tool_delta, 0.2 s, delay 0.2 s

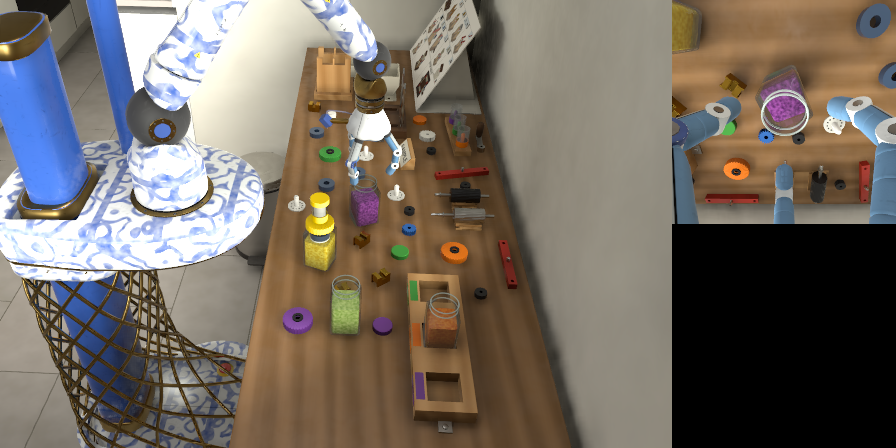R 75 796 1168, 0 100 0, 54 1 84, 84, tips 0 -50 147, 43 25 147, -43 25 147. Base. Camera 943, 1 63 77, 100 -1 0

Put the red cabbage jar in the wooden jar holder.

R499500506500500500492t500505500i496497500m504497500 B500500500
